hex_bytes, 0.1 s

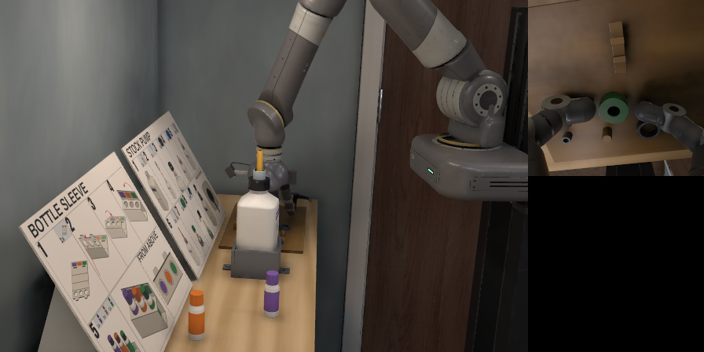R 26 560 1551, 1 100 1, 25 -2 97, 40, tips 0 -33 158, 30 125 157, 0 30 160, -30 123 158. Camera 575, 1 27 96, 100 -3 0

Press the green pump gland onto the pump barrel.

800800800800800800BD0800800800800800800800800800800800800
